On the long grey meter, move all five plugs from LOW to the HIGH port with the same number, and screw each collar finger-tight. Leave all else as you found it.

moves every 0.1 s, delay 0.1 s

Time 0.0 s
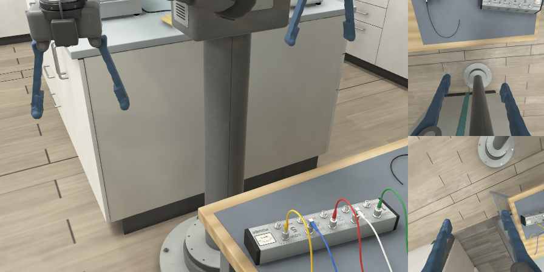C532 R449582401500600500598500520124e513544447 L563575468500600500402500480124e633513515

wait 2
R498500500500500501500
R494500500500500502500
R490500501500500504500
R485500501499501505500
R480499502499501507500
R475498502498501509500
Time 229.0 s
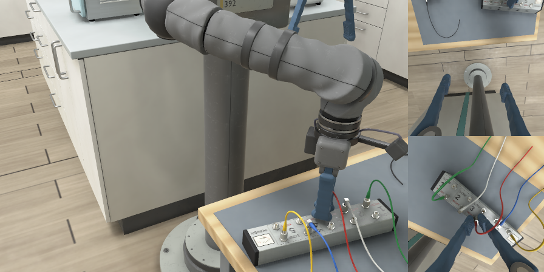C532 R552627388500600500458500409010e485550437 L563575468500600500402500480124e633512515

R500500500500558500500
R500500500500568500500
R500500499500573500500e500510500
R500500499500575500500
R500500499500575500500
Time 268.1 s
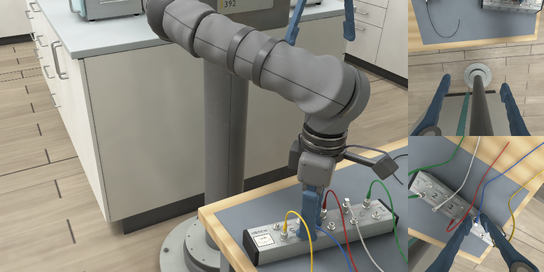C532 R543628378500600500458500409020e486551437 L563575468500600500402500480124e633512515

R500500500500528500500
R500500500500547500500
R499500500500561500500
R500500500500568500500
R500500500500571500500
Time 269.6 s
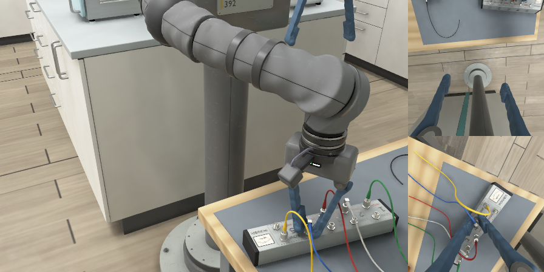C532 R543628378500600500415500552010e485553437 L563575468500600500402500480124e633512515

R500500500500490500500
R500500500500472500500
R500500500500453500500
R500500500500439500500
R500500500500432500500
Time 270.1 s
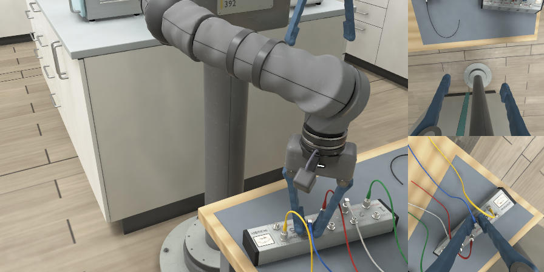C532 R543628378500600500403500524010e485552437 L563575468500600500402500480124e633512515

R500500501500428500500
R500500501500427500500
R500500501500427500500e500499500
R500500500500434500500
R500500500500446500500
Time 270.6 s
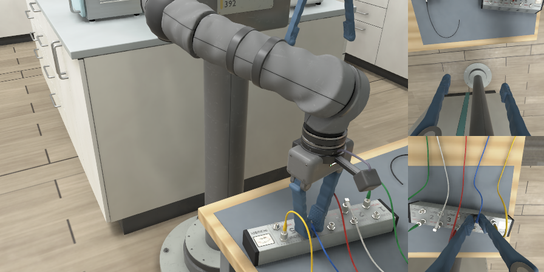C532 R543628378500600500425500434010e485551437 L563575468500600500402500480124e633512515

R500500500500463500510
hold
R499500500500491500500
hold
hold
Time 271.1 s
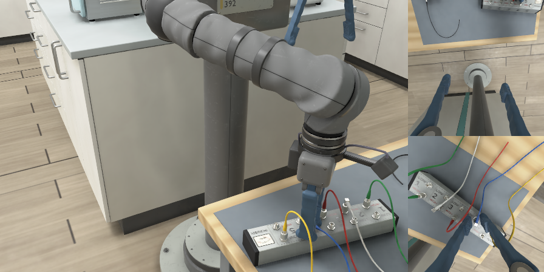C532 R543628378500600500458500409020e485551437 L563575468500600500402500480124e633512515

hold
R500500500500510500500
R500500500500528500500
R500500500500547500500
R500500500500561500500
R500500500500568500500
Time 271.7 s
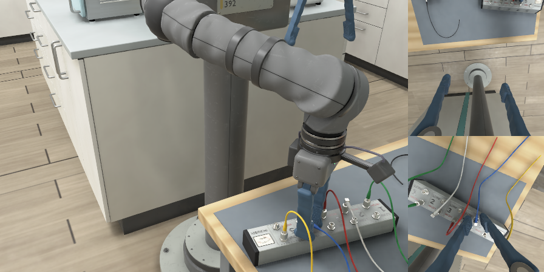C532 R543628378500600500439500421020e485551437 L563575468500600500402500480124e633512515

R501500500500572500500
R500500500500573500500
R501500500500573500500
R500500500500566500500
R500500500500554500500
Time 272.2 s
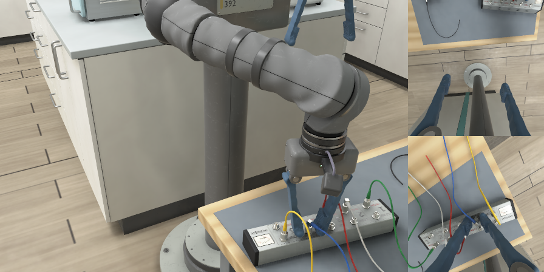C532 R543628378500600500401500513020e485552437 L563575468500600500402500480124e633512515

R500500500500537500480
R500500500500521500500
hold
hold
hold
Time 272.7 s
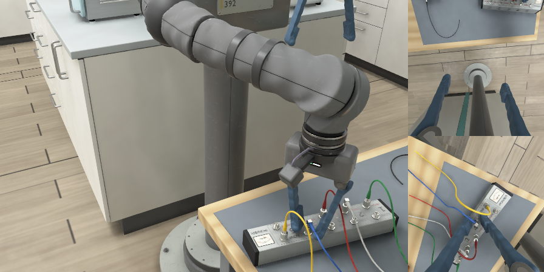C532 R543628378500600500414500552020e485553437 L563575468500600500402500480124e633512515

hold
hold
hold
R500500500500490500500
R500500500500472500500
R500500500500453500500
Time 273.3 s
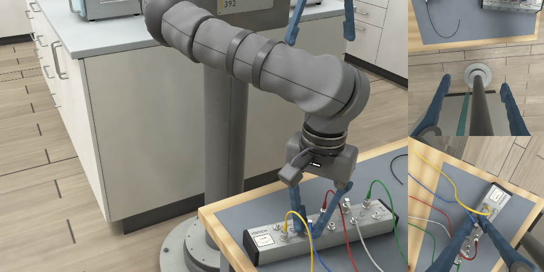C532 R543628378500600500414500551010e485553437 L563575468500600500402500480124e633512515

R500500501500439500500
R500500501500431500500
R500500501500428500500
R500500501500427500500
R500500501500427500500
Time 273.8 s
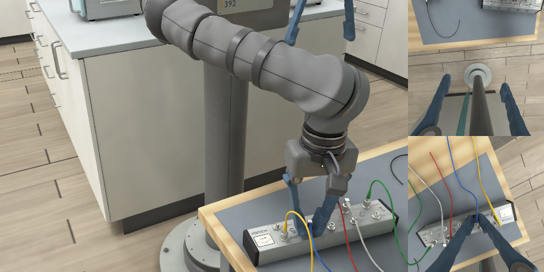C532 R543628378500600500403500477010e485551437 L563575468500600500402500480124e633512515

R500500500500434500500
R500500500500446500500
R499500500500463500510
hold
hold
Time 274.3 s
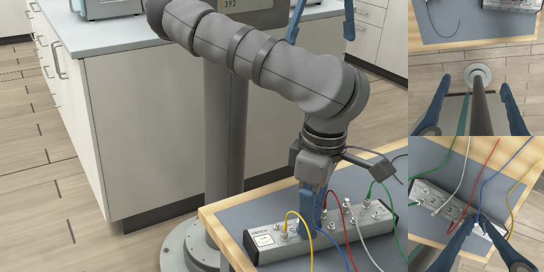C532 R543627378500600500454500411010e486550437 L563575468500600500402500480124e633512515

hold
hold
hold
R500500500500510500500
R500500500500528500500
R500500500500547500500e500506500
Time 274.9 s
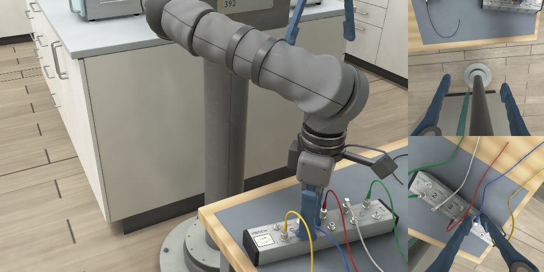C532 R543627378500600500454500411020e485550437 L563575468500600500402500480124e633512515

R500500500500561500500
R500500500500568500500
R500500500500571500500
R500500500500573500500
R501500500500573500500
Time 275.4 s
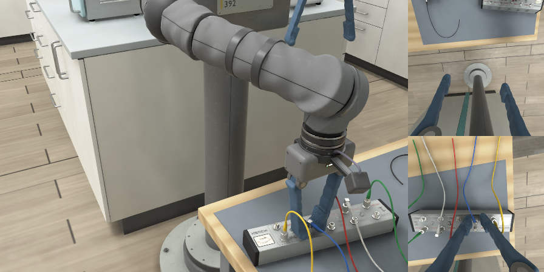C532 R543628378500600500406500465020e485552437 L563575468500600500402500480124e633512515

R500500500500566500500
R501500500500554500500
R500500500500537500480
hold
R500500501500509500500
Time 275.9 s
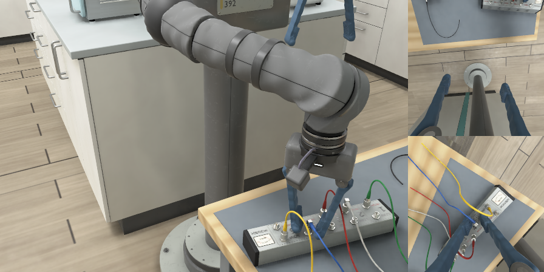C532 R543627378500600500412500548020e485553437 L563575468500600500402500480124e633512515

hold
hold
hold
hold
hold
